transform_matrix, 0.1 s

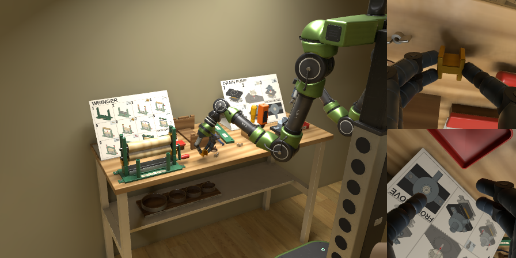R 601 -199 182, 38 2 -93, -73 61 -29, 55, tips 0 -37 145, 12 35 146, -12 36 146. L 469 474 58, 17 2 -98, -12 99 0, 24, tips 0 20 145, 12 -21 147, -12 -22 147. Base. Camera -867 1239 840, 81 -43 -40, -46 -89 1
right matrix: -0.565 -0.735 0.375 0.601 -0.789 0.614 0.015 -0.199 -0.242 -0.288 -0.927 0.182; gripper: 0.055; thumb: 0.000 -0.037 0.145; index: 0.012 0.035 0.146; middle: -0.012 0.036 0.146
left matrix: -0.978 -0.122 0.172 0.469 -0.120 0.992 0.023 0.474 -0.173 0.001 -0.985 0.058; gripper: 0.024; thumb: 0.000 0.020 0.145; index: 0.012 -0.021 0.147; middle: -0.012 -0.022 0.147
base: 0.000 0.000 0.000

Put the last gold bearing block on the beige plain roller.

right matrix: -0.565 -0.735 0.375 0.601 -0.789 0.615 0.015 -0.199 -0.242 -0.287 -0.927 0.182; gripper: 0.056; index: 0.012 0.036 0.146
left matrix: -0.979 -0.115 0.170 0.471 -0.113 0.993 0.020 0.500 -0.171 0.000 -0.985 0.108; gripper: 0.009; thumb: 0.000 0.005 0.139; index: 0.012 -0.007 0.143; middle: -0.012 -0.009 0.143
